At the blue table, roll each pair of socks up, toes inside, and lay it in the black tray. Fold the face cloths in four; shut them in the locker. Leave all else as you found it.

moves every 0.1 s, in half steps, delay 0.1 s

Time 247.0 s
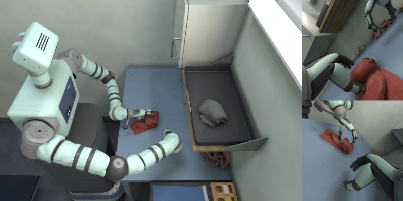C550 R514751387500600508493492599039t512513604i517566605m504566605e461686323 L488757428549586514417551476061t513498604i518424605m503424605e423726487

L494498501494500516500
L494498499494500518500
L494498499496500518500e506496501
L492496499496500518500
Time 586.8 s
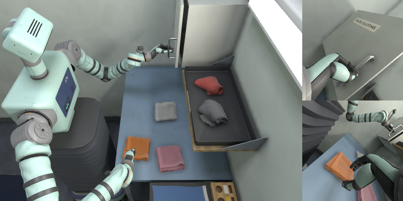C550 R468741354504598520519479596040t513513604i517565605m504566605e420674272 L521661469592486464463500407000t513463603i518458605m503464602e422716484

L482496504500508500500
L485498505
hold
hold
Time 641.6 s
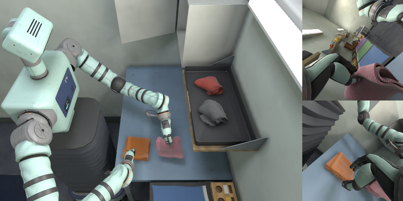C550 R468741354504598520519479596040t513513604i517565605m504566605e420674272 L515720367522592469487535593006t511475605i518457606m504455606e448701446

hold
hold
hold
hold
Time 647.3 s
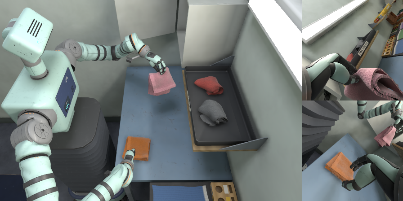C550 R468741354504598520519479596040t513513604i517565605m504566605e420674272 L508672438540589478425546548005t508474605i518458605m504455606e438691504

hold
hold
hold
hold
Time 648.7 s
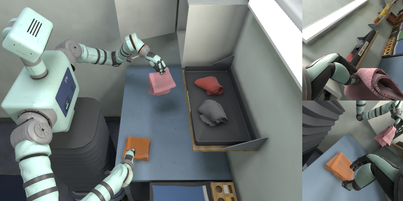C550 R468741354504598520519479596040t513513604i517565605m504566605e420674272 L507672439540589477425546548005t508474605i518458605m504455606e439696497

Lt507475491i498513494m500510495e510542411
Lt507472490i497515493m500511495e511534407
Lt508469487i496516492m501512494e508524412
Lt508466485i496518490m502513493
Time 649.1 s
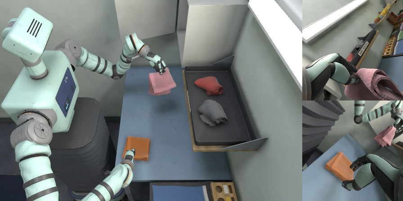C550 R468741354504598520519479596040t513513604i517565605m504566605e420674272 L507672438540589477425546548004t507474605i519459605m502456606e441706478

hold
Lt508472490i497515493m503511495
L498498504t507480494i498509496m501508496
hold
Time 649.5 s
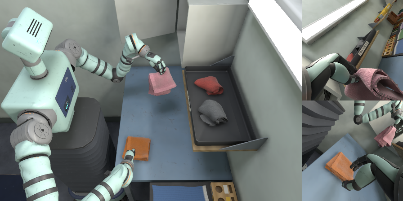C550 R468741354504598520519479596040t513513604i517565605m504566605e420674272 L508672438540589478425546548003t508473605i519459605m505456607e441707472

Lt506480494
L497490508498498500500
L500474524498492496500e508494503
L500462540497486494500e511488509
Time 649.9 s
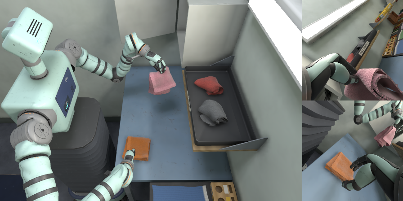C550 R468741354504598520519479596040t513513604i517565605m504566605e420674272 L508670440541589478424546546004t506474605i516459605m502456607e442707473

L500458546497484494500e512484517
L500458546497484494500e512482519
L500458546497482494500e512482517
L500458546497482494500e512482517
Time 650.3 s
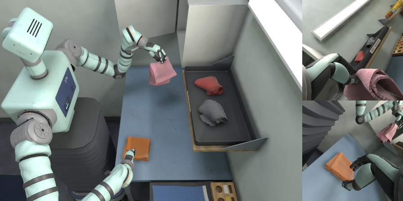C550 R468741354504598520519479596040t513513604i517565605m504566605e420674272 L508662450547586481422551536004t505474605i516460605m502456607e444703476

L502458544495484493500e513482515
L502458544497484494500t509479494i500510496e513480515
L500458544497484494500t509476492i500512495m502510495
L498464538497486494500t510473491i500513494m502511495
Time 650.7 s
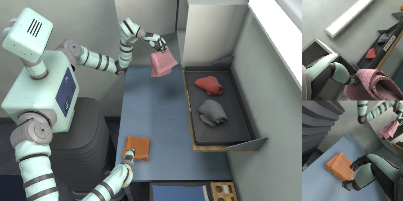C550 R468741354504598520519479596040t513513604i517565605m504566605e420674272 L510653460553583485420555525004t505474605i515460605m502456607e447699480

L498480522498492496500
Lt508480495i499508497m500509496
Li498509496
hold
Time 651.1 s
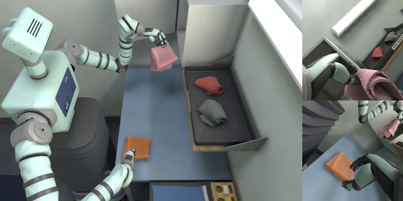C550 R468741354504598520519479596040t513513604i517565605m504566605e420674272 L510650464556582486421557520003t506473605i518460605m505455607e448696482

Lt508480494
hold
L499492506500498498500
L504478520500492496500
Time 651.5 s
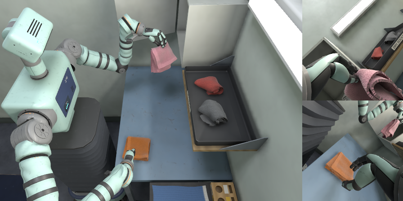C550 R468741354504598520519479596040t513513604i517565605m504566605e420674272 L510650464556582486421558520003t506473605i520460605m504455608e448697482

L509466533499488492500
L512462539499486490500
L512462541499484490500t508478493i496510495m500510495e514482501
L510462539499484490500t508475491i496512494m500511494e512482501
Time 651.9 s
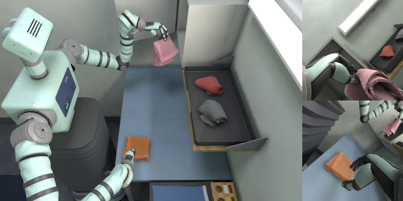C550 R468741354504598520519479596040t513513604i517565605m504566605e420674272 L513643471561578491423562512003t506473605i520460605m504455608e450693484

L511460537499486490500t508472490i495513494m500512494e512480505
L510460539499486490500t508477492i496510495m500511494e509480507
L515464538499486490500t508478493m499511495
L525474533499490492500t508480494i498509496m499510495
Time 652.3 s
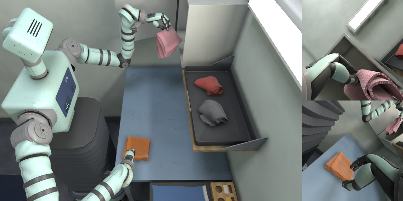C550 R468741354504598520519479596040t513513604i517565605m504566605e420674272 L516635480567574497426567503002t505473605i517461604m505455608e453689485

L536484527501494492500t510476493i500510496m499511495
L540486526501496490500t511473491i500512494m501511494
L540486526501496490500t511471489i500514493m501512493
L540488526501496490500t511469488i498516492m501513493
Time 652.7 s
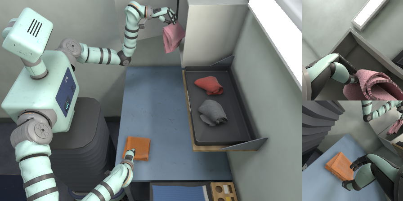C550 R468741354504598520519479596040t513513604i517565605m504566605e420674272 L525631486571570500430571500002t504473605i518461605m504456608e454686486

L540488526499496490500t511466486i497517491m500515492
L540486524499496490500
L534488521501498492500
L517492512
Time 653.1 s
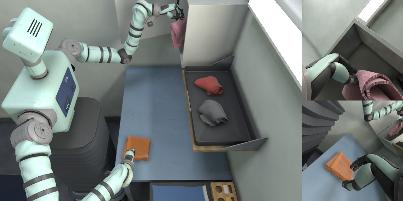C550 R468741354504598520519479596040t513513604i517565605m504566605e420674272 L535629492576565502435576498001t504472605i518461604m502456608e455683487

L502496504500498498500t512466485i497517490
Lt511470489i498514493m503513493
Lt510478494i499509496m502510495
Lt510480494i499508496
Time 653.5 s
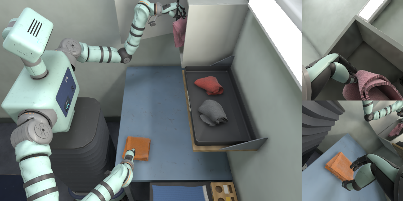C550 R468741354504598520519479596040t513513604i517565605m504566605e420674272 L536629493576565503436576498001t503473605i518461604m500456608e455683488

hold
Li500509496
L496498498i497507497
Lt510478494
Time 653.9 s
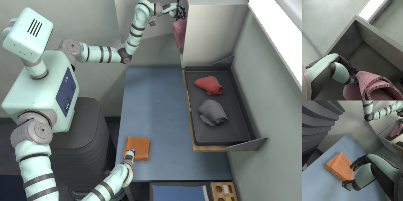C550 R468741354504598520519479596040t513513604i517565605m504566605e420674272 L536629493576565503436576498002t503474605i518463604m502456608e455683488

hold
hold
hold
L498496502
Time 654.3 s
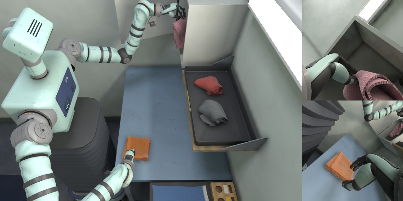C550 R468741354504598520519479596040t513513604i517565605m504566605e420674272 L536629492576565503436576498002t503474605i516462604m502456608e455683487

hold
hold
hold
hold
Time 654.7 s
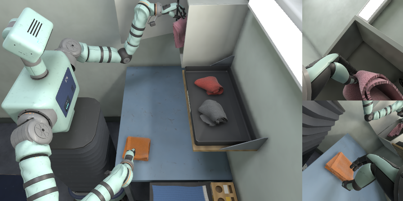C550 R468741354504598520519479596040t513513604i517565605m504566605e420674272 L536629492576565503436576498002t503474605i516462604m502456608e455683488

hold
hold
hold
hold
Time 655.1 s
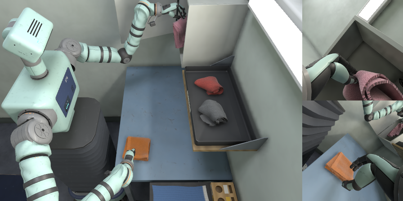C550 R468741354504598520519479596040t513513604i517565605m504566605e420674272 L536629492576565503436576498002t503474605i516462604m502456608e455683488

hold
hold
hold
hold
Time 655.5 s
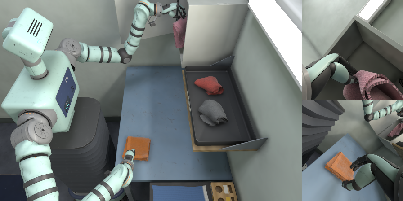C550 R468741354504598520519479596040t513513604i517565605m504566605e420674272 L536629492576565503436576498002t503474605i516462604m502456608e455683488

hold
hold
hold
hold
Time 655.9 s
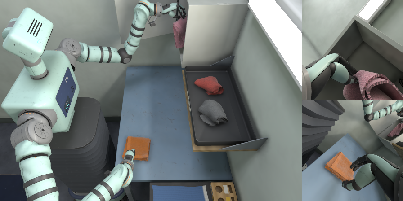C550 R468741354504598520519479596040t513513604i517565605m504566605e420674272 L536629492576565503436576498002t503474605i516462604m502456608e455683488

hold
hold
L520496504500496498500
L541496508500492498500
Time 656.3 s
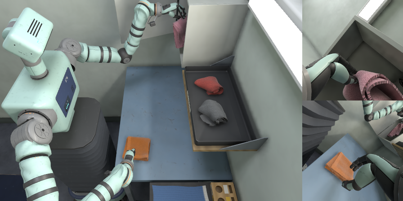C550 R468741354504598520519479596040t513513604i517565605m504566605e420674272 L537629493577564503436577497002t503474605i516462604m502456608e455683488

L549496509500488498500t511477494i500509496
L551498509500488498500t511474492i500511494m503511494
L549496511500488498500t511472491i499512494m503512494
L549496511500488498500t511470489i497513493m501513493
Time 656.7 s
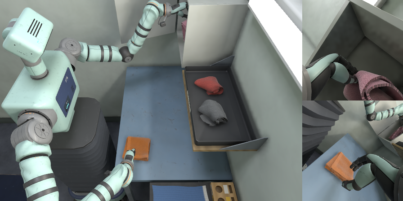C550 R468741354504598520519479596040t513513604i517565605m504566605e420674272 L549629495576564509436577492001t504473605i518462604m505456608e458679485

L549494511500488498500t511468487i497515492m498514492
L547496509500488498500t511466485i497517491m496515492
L544498506500492498500
L540498504
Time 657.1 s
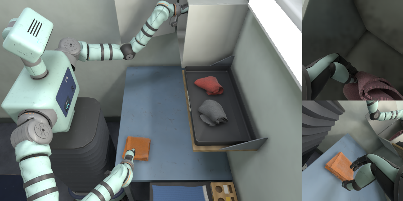C550 R468741354504598520519479596040t513513604i517565605m504566605e420674272 L560629497576564516438577487000t503472605i518463604m504456608e461672483

L538496502502498498500
L536496501
L536498501500498498500
L536498503
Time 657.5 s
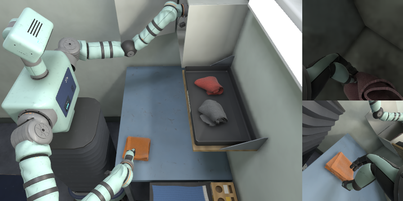C550 R468741354504598520519479596040t513513604i517565605m504566605e420674272 L569629497576563517438578486000t503472605i518463604m505456608e464665481

L538498502500498500500
L538498502500498500500
L536498501
L532498501500498500500
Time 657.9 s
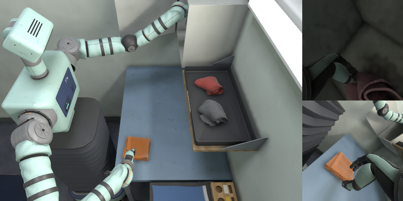C550 R468741354504598520519479596040t513513604i517565605m504566605e420674272 L579630498575563518438577485000t503472605i518463604m505456608e466656479

L516506502
L500514500
L494518501500500502500t512469487i497514492m499514492
L492518501t511476492i498509495m499511494
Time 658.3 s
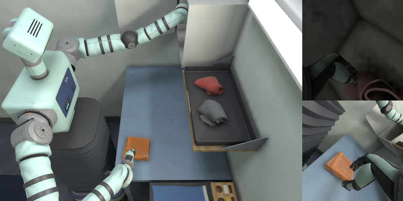C550 R468741354504598520519479596040t513513604i517565605m504566605e420674272 L582632498575563518438577485000t503472605i518463604m505456608e467649477

L486518501t510480495i499507497m499510495
L480514500500500502500
L476514500
L474514500i496506497
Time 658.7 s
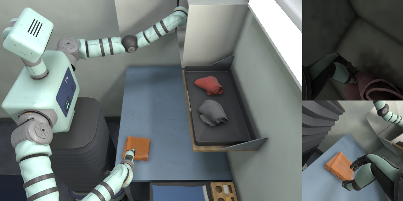C550 R468741354504598520519479596040t513513604i517565605m504566605e420674272 L579637498574565518437576484001t504473605i521463604m504456608e466656478

L474514500t510478494i496507497m500511495
L476514500500500502500t511475492i496508496m500512494
L478516500t511478493i497507496m501511494
L478518500500500502500t511479494i497507497m502510495
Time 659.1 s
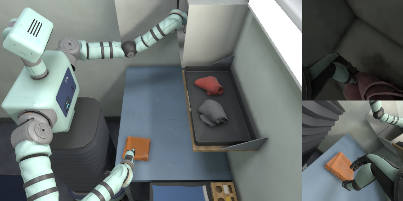C550 R468741354504598520519479596040t513513604i517565605m504566605e420674272 L574641498573566518436576485001t502473605i519462604m501457608e464665479

L476520498
L476518498498500502500
L476518500498500504500
L478520500
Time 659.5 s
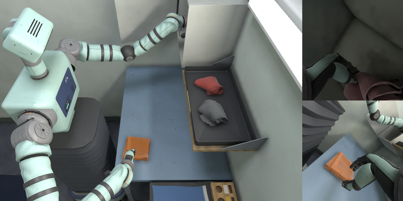C550 R468741354504598520519479596040t513513604i517565605m504566605e420674272 L570646497572567518435574484001t503473605i520463604m503456608e462673480

L478520500500500502500
L478518498i496506497
L486510499
hold
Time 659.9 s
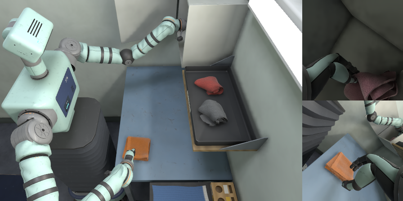C550 R468741354504598520519479596040t513513604i517565605m504566605e420674272 L566650497571568518434574484001t503472605i519462604m503456608e459679480

Li498508496
hold
Li500509496
hold
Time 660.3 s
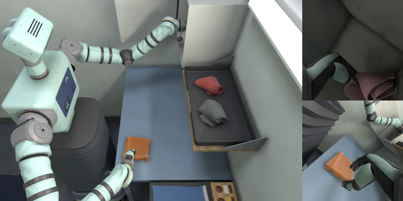C550 R468741354504598520519479596040t513513604i517565605m504566605e420674272 L566650497571568518434574484002t502473605i515461604m503456608e459680481

L494498501
L488502501500498502500
L482508500
L478512502
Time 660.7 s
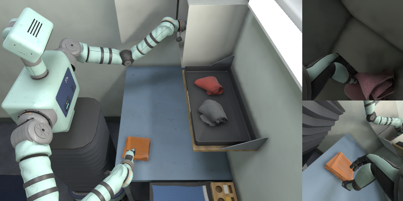C550 R468741354504598520519479596040t513513604i517565605m504566605e420674272 L564651497571568518434573483002t502473605i515462604m503456608e459681480

L478512502
L480512502500498502500
L480510500
L480510500
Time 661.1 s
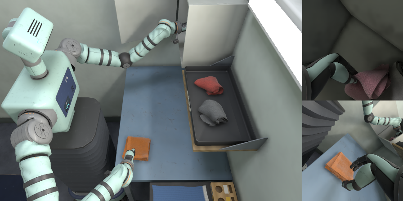C550 R468741354504598520519479596040t513513604i517565605m504566605e420674272 L560654497570569519433572483002t502473605i515462604m503456608e456686481

L480512500
L480512502498498502500
L482512502
L482512502500498502500
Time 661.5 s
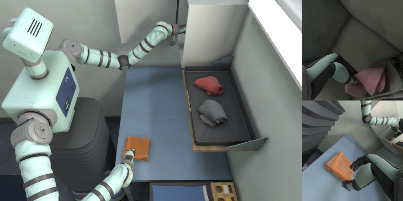C550 R468741354504598520519479596040t513513604i517565605m504566605e420674272 L556658497569570519433572482001t502473605i515462604m503456608e454690480

L482512502500498502500
L482510500
L482510500500498502500
L488504501
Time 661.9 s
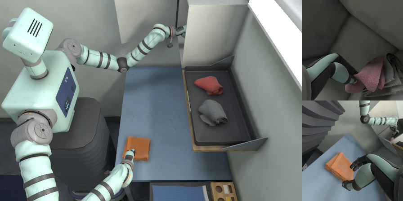C550 R468741354504598520519479596040t513513604i517565605m504566605e420674272 L552661497568570520432571481001t502473605i515462604m503456608e451694480

hold
L498498502
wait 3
L496502502
L494510501
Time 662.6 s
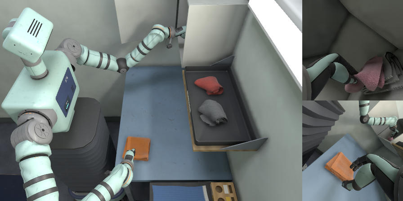C550 R468741354504598520519479596040t513513604i517565605m504566605e420674272 L552662497568571520432571481001t502473605i515462604m503456608e451695480

L494512501500500502500
L494512501
L494512501498500502500
L494510501
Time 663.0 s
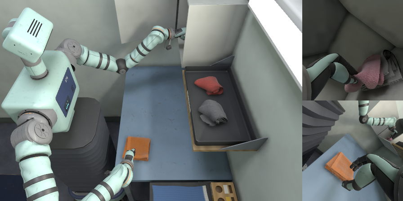C550 R468741354504598520519479596040t513513604i517565605m504566605e420674272 L551665498567571520431570481001t502473605i515462604m503456608e449696480

L496506502
hold
hold
hold
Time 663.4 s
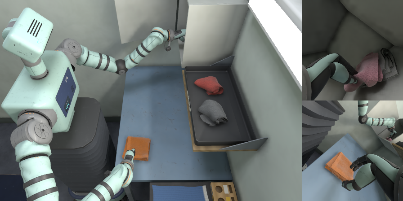C550 R468741354504598520519479596040t513513604i517565605m504566605e420674272 L551667498567572519431569480001t502473605i515462604m503456608e448697480

Lt511481496i502506498m501507496
Lt511494499i503495501m500496498
L496494502t510507500i502478503m500484498
Lt510513500i500477502m500481498
Lt508514499i499479500m500482498
Li500488498m500491499
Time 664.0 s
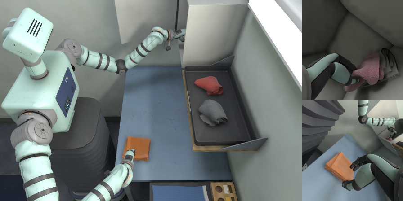C550 R468741354504598520519479596040t513513604i517565605m504566605e420674272 L550666498567572519431569480020t511477605i518446607m503444606e448697480

L498498500t501503500i500495499
Lt499500500
Li500501500m500501500
hold
L498496502
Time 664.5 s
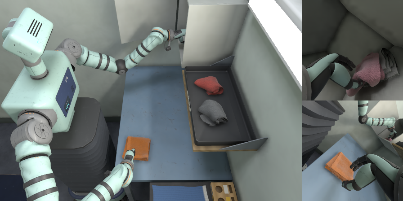C550 R468741354504598520519479596040t513513604i517565605m504566605e420674272 L550666498567572519431569480038t513486605i518436605m503436605e448697480

L496494502
L494492499
L494492499
L492492499
L490492499
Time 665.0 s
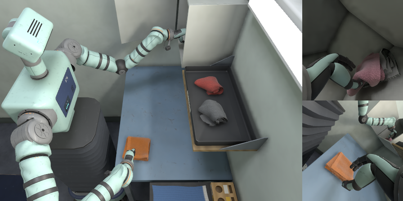C550 R468741354504598520519479596040t513513604i517565605m504566605e420674272 L550666498567572519431569480037t513486605i518436605m503436605e449697480

L486492499
L482492498
L478492498
L474490496
